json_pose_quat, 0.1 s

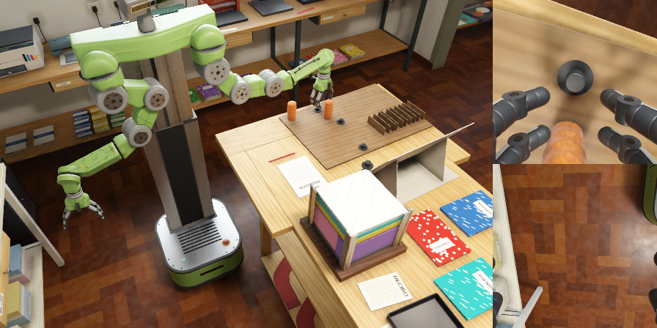R 127 -473 806, 2 -14 -99, 0 99 -14, 126, tips 18 -74 147, 18 74 147, -18 74 147, -18 -74 147. L 17 767 929, 0 0 -100, -28 96 0, 41, tips 18 28 147, 18 -29 147, -18 -29 147, -18 29 147. Base. Camera 1333 -159 2070, -67 25 -70, 40 91 -6
{"right": {"position": [0.127, -0.473, 0.806], "rotation": [0.012, -0.001, 0.998, -0.068], "gripper": 0.126, "thumb": [0.018, -0.074, 0.147], "index": [0.018, 0.074, 0.147], "middle": [-0.018, 0.074, 0.147], "ring": [-0.018, -0.074, 0.147]}, "left": {"position": [0.017, 0.767, 0.929], "rotation": [0.002, -0.140, 0.990, 0.000], "gripper": 0.041, "thumb": [0.018, 0.028, 0.147], "index": [0.018, -0.029, 0.147], "middle": [-0.018, -0.029, 0.147], "ring": [-0.018, 0.029, 0.147]}, "base": [0.000, 0.000, 0.000]}

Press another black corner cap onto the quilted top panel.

{"right": {"position": [0.128, -0.473, 0.806]}, "left": {"position": [0.016, 0.767, 0.905], "rotation": [0.002, -0.140, 0.990, 0.001], "gripper": 0.020, "thumb": [0.018, 0.016, 0.147], "index": [0.018, -0.016, 0.147], "middle": [-0.018, -0.017, 0.147], "ring": [-0.018, 0.017, 0.147]}}
